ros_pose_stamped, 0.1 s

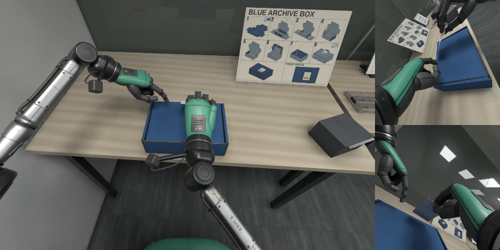R 495 -17 932, 86 -4 -50, 50 -2 86, 0, tips 15 42 124, 20 53 124, 4 53 125, -12 50 121, -28 51 109. L 555 134 879, 3 -11 -99, -30 95 -11, 0, tips 32 -78 94, 29 -110 121, 6 -40 64, -10 -38 59, -22 -37 54. Base. Head 0 45. Camera 132 1 1295, 62 0 -79, 0 -100 0
right_pose: {position: {x: 0.4949, y: -0.0172, z: 0.9320}, orientation: {x: 0.626, y: 0.600, z: 0.342, w: 0.363}}
right_gripper: {position: 0.0000}
right_thumb: {thumb_x: 0.0153, thumb_y: 0.0416, thumb_z: 0.1237}
right_index: {index_x: 0.0203, index_y: 0.0534, index_z: 0.1243}
right_middle: {middle_x: 0.0044, middle_y: 0.0526, middle_z: 0.1254}
right_ring: {ring_x: -0.0119, ring_y: 0.0498, ring_z: 0.1211}
right_little: {little_x: -0.0280, little_y: 0.0507, little_z: 0.1091}
left_pose: {position: {x: 0.5551, y: 0.1342, z: 0.8794}, orientation: {x: -0.152, y: 0.987, z: -0.055, w: 0.005}}
left_gripper: {position: 0.0000}
left_thumb: {thumb_x: 0.0324, thumb_y: -0.0778, thumb_z: 0.0943}
left_index: {index_x: 0.0288, index_y: -0.1099, index_z: 0.1212}
left_middle: {middle_x: 0.0056, middle_y: -0.0401, middle_z: 0.0640}
left_ring: {ring_x: -0.0099, ring_y: -0.0375, ring_z: 0.0589}
left_little: {little_x: -0.0219, little_y: -0.0373, little_z: 0.0544}
base: {forward: 0.0000, left: 0.0000, turn_left: 0.000}
head: {pan: 0.000, tilt: 0.784}

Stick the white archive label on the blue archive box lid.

right_pose: {position: {x: 0.4948, y: -0.0122, z: 0.9308}, orientation: {x: 0.628, y: 0.600, z: 0.340, w: 0.361}}
right_gripper: {position: 0.0005}
right_thumb: {thumb_x: 0.0143, thumb_y: 0.0486, thumb_z: 0.1217}
right_index: {index_x: 0.0201, index_y: 0.0488, index_z: 0.1226}
right_middle: {middle_x: 0.0046, middle_y: 0.0492, middle_z: 0.1238}
right_ring: {ring_x: -0.0119, ring_y: 0.0497, ring_z: 0.1210}
left_pose: {position: {x: 0.5548, y: 0.1339, z: 0.8797}, orientation: {x: -0.152, y: 0.987, z: -0.055, w: 0.005}}
left_thumb: {thumb_x: 0.0325, thumb_y: -0.0780, thumb_z: 0.0949}
left_index: {index_x: 0.0290, index_y: -0.1095, index_z: 0.1213}
left_middle: {middle_x: 0.0056, middle_y: -0.0402, middle_z: 0.0639}
left_ring: {ring_x: -0.0099, ring_y: -0.0373, ring_z: 0.0586}
left_little: {little_x: -0.0213, little_y: -0.0376, little_z: 0.0549}
head: {pan: 0.003, tilt: 0.783}
